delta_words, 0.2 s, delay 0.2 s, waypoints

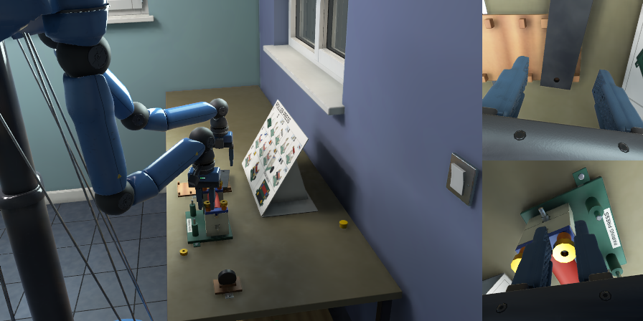R -133 733 1266, 0 100 0, -100 0 9, 27. L -103 763 1647, 0 100 0, 100 0 -4, 69. Base. Camera 868, -1 42 91, 100 3 0

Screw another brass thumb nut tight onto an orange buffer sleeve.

R right 6 away 18 tipaway 0 close 1 L up 1 B500500500
